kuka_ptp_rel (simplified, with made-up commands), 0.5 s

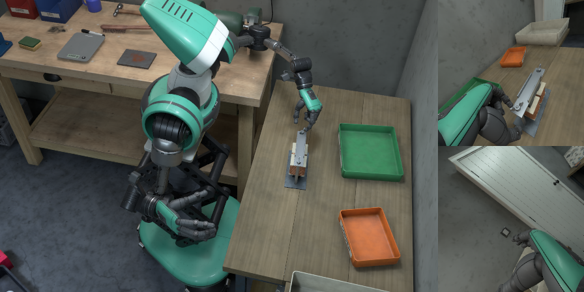R joints 0 18 91 134 87 -76 62, 256 -527 1227, 89 45 7, 44 -89 7, 96, tips 15 -12 123, 21 106 124, 4 106 125, -13 107 122, -28 104 102. L joints 57 61 -49 123 81 -63 27, 431 99 998, -18 -28 -94, -83 56 -1, 24, tips 15 -19 124, 15 -74 125, 6 -44 74, -10 -40 66, -22 -39 60. Torso joints 267. Base. Camera 506 -1221 2247, -20 66 -73, 96 28 -2

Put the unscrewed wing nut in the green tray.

L: PTP_REL {A1 1.67, A2 -4.18, A3 -0.95, A4 -3.73, A5 -1.38, A6 -1.46, A7 -0.27}
L: GRIP(17.8)
L: SET_thumb({thumb_x -0.6, thumb_y -4.7, thumb_z -0.5})
L: SET_index({index_x 0.5, index_y 4.3, index_z -0.7})
